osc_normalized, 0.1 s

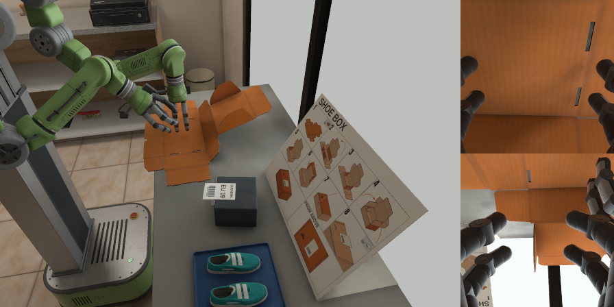R 427 -92 135, 68 1 -73, -1 100 0, 53, tips 19 -35 146, 18 34 146, -18 34 146, -18 -35 146. L 455 54 43, 0 0 -100, -1 100 0, 108, tips 18 62 147, 18 -62 147, -18 -62 147, -18 62 147. Base. Camera 483 -938 658, 12 77 -63, 98 -18 -2

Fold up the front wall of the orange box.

[-0.135, 0.005, -0.033, 0.009, 0.061, 0.000, 0.15, 0.000, 0.000, 0.000, 0.000, 0.000, 0.000, 0.000, 0.000, 0.000, 0.000, 0.000, 0.000, 0.034, 0.037, 0.000, 0.000, 0.000, 0.000, -0.78, 0.000, -0.022, 0.000, 0.000, 0.019, 0.001, 0.000, 0.023, 0.000, 0.000, -0.026, 0.000, 0.000, 0.000, 0.000]
